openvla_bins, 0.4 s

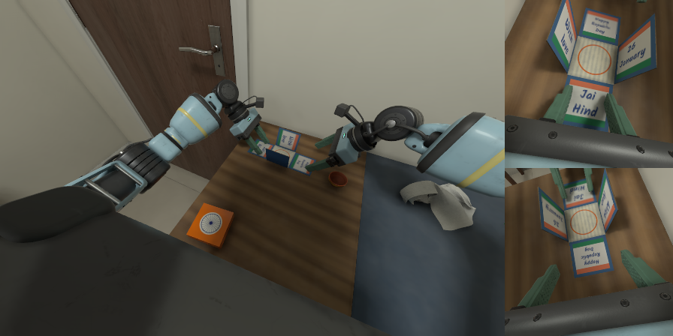R 195 -38 520, -52 26 81, 47 -71 53, 96. L 35 -80 603, 58 70 43, -46 71 -53, 50. Base. Camera 448, 0 -61 -80

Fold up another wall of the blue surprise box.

126 143 152 127 127 128 223 145 129 115 125 133 125 69 128 128 128
